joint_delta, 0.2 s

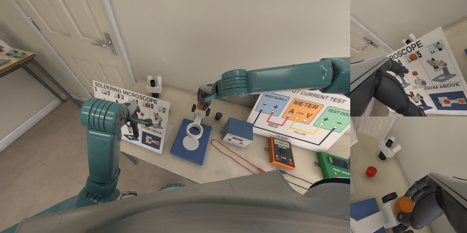R joints 97 54 -108 126 43 -67 83, 457 -196 230, 0 0 -100, 100 5 0, 27, tips 15 25 124, 22 69 125, 4 67 125. L joints 20 -2 -29 134 -14 -115 21, 398 99 243, 0 0 -100, -100 0 0, 96, tips 15 12 123, 21 -106 124, 4 -106 125. Torso joints 362. Base. Camera 121 -12 647, 56 -9 -82, -16 -99 0

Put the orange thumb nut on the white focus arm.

R480405527480525286764485t503525492i499483495m501492498 L501499501501501498499500 T499 B500500500
